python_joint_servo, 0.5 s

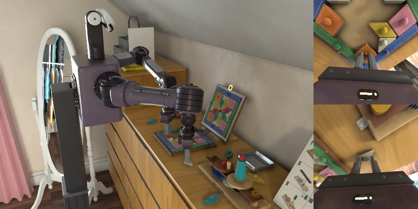R joints 96 50 -115 115 -70 -6 1, 405 -208 1060, 0 0 -100, -46 -89 0, 28. L joints 97 23 -114 104 -68 1 -60, 426 66 1068, 0 0 -100, -77 -64 0, 13. Torso joints 934. Base. Camera -130 -1228 1759, 33 88 -35, 93 -36 -2
right.servo_j([1.669, 0.875, -2.009, 2.012, -1.214, -0.102, 0.016])
right.gripper.move(0.028)
left.servo_j([1.688, 0.395, -1.986, 1.817, -1.186, 0.013, -1.040])
left.gripper.move(0.013)
torso.move(0.934)
base.move(0.000, 0.000, 0.000)

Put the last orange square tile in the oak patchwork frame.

right.servo_j([1.661, 0.875, -2.012, 2.008, -1.207, -0.108, 0.012])
left.servo_j([1.682, 0.398, -1.990, 1.821, -1.181, 0.003, -1.039])
left.gripper.move(0.000)
